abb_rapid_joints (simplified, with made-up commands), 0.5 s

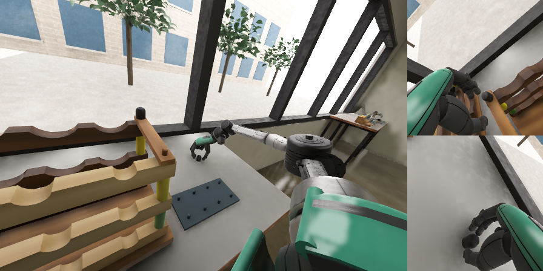R joints 117 82 -119 65 131 -52 -60, 531 -575 782, 0 0 -100, 89 45 0, 32, tips 15 24 124, 24 71 126, 6 71 125, -10 40 66, -22 39 60. L joints 131 34 -77 85 89 -88 35, 574 78 1140, 0 0 -100, -95 32 0, 40, tips 15 -19 124, 23 -74 125, 6 -74 125, -10 -40 66, -22 -39 59. Torso joints 148. Base. Head -50 17. Camera 177 -72 1214, 52 -73 -45, -74 -64 19
T_ROB_R: MoveAbsJ [117.2,82.0,-119.0,65.3,131.1,-52.4,-60.1], v10, fine, tool0;
T_ROB_R: g_MoveTo 32.3;
T_ROB_R: Set_thumb [15.3,23.6,124.1];
T_ROB_R: Set_index [24.2,70.7,125.7];
T_ROB_R: Set_middle [6.1,71.0,125.3];
T_ROB_R: Set_ring [-9.9,40.1,66.2];
T_ROB_R: Set_little [-21.5,39.2,59.8];
T_ROB_L: MoveAbsJ [130.7,33.6,-77.1,85.5,88.5,-88.2,35.4], v10, fine, tool0;
T_ROB_L: g_MoveTo 39.6;
T_ROB_L: Set_thumb [15.1,-19.4,124.4];
T_ROB_L: Set_index [23.5,-73.9,125.4];
T_ROB_L: Set_middle [6.3,-74.2,125.4];
T_ROB_L: Set_ring [-9.6,-40.4,65.7];
T_ROB_L: Set_little [-21.6,-39.1,59.4];
Set_torso [147.8];
Set_base [0.0,0.0,0.0];
Set_head [-50.0,17.5];

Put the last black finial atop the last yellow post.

T_ROB_R: MoveAbsJ [117.0,81.9,-119.0,65.2,131.4,-52.2,-60.3], v10, fine, tool0;
T_ROB_R: g_MoveTo 24.8;
T_ROB_R: Set_thumb [15.3,27.3,124.1];
T_ROB_R: Set_index [23.7,65.5,125.3];
T_ROB_R: Set_middle [6.1,66.1,125.3];
T_ROB_R: Set_ring [-10.2,40.2,66.3];
T_ROB_R: Set_little [-21.3,38.8,59.7];
T_ROB_L: g_MoveTo 39.9;
T_ROB_L: Set_thumb [15.1,-19.5,124.4];
T_ROB_L: Set_index [23.9,-73.7,125.4];
T_ROB_L: Set_middle [5.8,-73.6,125.5];
T_ROB_L: Set_ring [-9.7,-40.5,65.1];
T_ROB_L: Set_little [-21.5,-39.1,59.5];
